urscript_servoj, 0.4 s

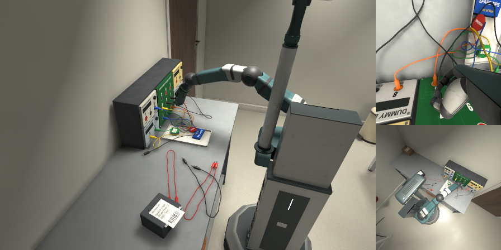R joints -76 56 56 34 -145, 276 758 117, 53 75 -39, -49 -10 -86, 0, tips 19 38 104, 20 51 106, 6 44 63. Torso joints 620. Base. Camera -955 238 857, 77 27 -58, 33 -94 0
servoj([-1.3348, 0.9777, 0.9830, 0.5981, -2.5365])
rq_move(255)
set_thumb([0.019, 0.038, 0.104])
set_index([0.020, 0.051, 0.106])
set_middle([0.006, 0.044, 0.063])
set_torso([0.620])
set_base([0.000, 0.000, 0.0000])

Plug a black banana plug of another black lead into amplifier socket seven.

servoj([-1.3355, 0.9839, 0.9687, 0.6029, -2.5378])
set_thumb([0.018, 0.036, 0.105])
set_index([0.019, 0.056, 0.106])
set_middle([0.006, 0.045, 0.069])
set_base([0.000, 0.000, 0.0013])
